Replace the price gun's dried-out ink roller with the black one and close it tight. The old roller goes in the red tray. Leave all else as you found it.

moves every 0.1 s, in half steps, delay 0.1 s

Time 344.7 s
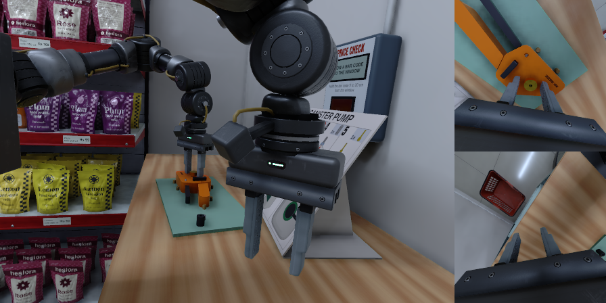C512 R520546318500600500414500551042e472464281 L483561451500600500422500563035e436469482

hold
hold
hold
L498498499500500500494
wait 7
L500500500500492500500
L500502500500480500500
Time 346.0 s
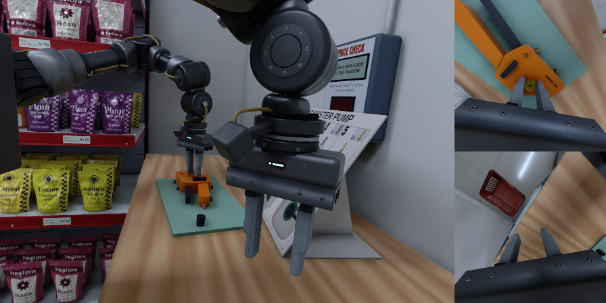C512 R520546318500600500414500551042e472464281 L483561450500600500422500562023e436469483

L500504500500452500500
L500504500500428500500
L500504500500412500500
L500504500500406500500e499506504
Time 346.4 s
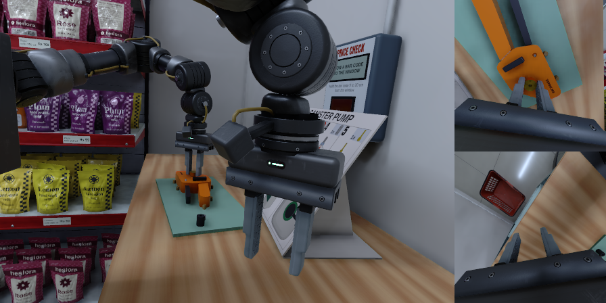C512 R520545318500600500414500551042e472464281 L483561450500600500403500524023e436470483

L500504500500396500500
L500504500500388500500
L500502500498380499500e499508504
L500502500498378499500
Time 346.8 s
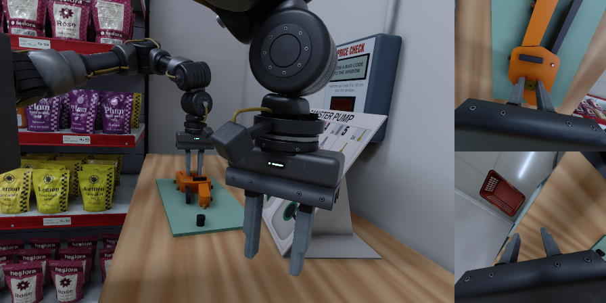C512 R520545318500600500414500551042e472464281 L483561450500600500408500461023e436471484

L500502500500378500500
L500502500500380500500
L500502500500380500500e499508504
L500502500500378500500
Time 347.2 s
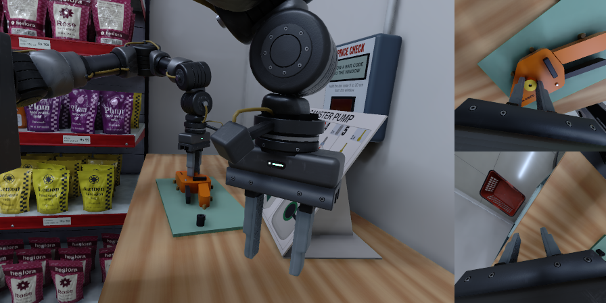C512 R520546318500600500414500551042e472464280 L483561450500600500466500406023e436473484

L500502500500378500500
L500502500500378500500e499504502
L500500500500380500500
L500500500500380500500
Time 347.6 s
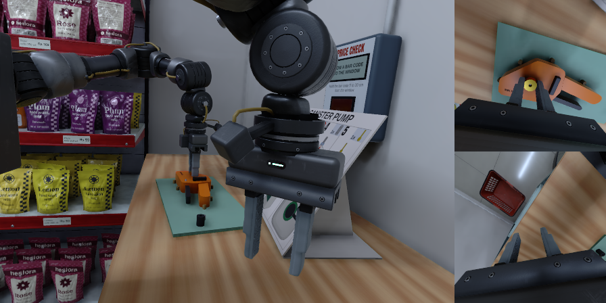C512 R520545318500600500414500551042e472464280 L483561450500600500546500411023e436474485

L500500500500380500500e498492499
L500500500500378500500
L500500500500378500500
L500500500500378500500e499504502
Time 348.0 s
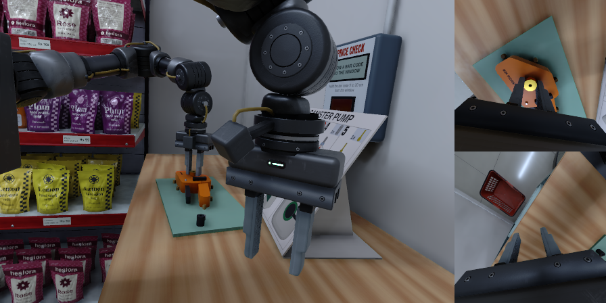C512 R520545318500600500414500551042e472464281 L483561450500600500596500473023e436474484

L500500500500380500500
L500500500500380500500
L500500500500380500500e498494499
L500498500500380500500e499488498
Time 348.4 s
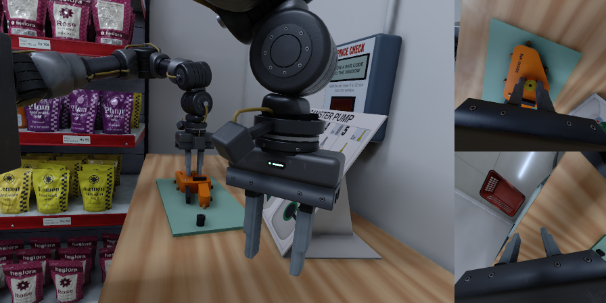C512 R520546318500600500414500551042e472464281 L483561450500600500585500553023e436475485

L500498500500380500500
L500498500500378500500e499502502
L500498500500380500500
L500498500500384500500
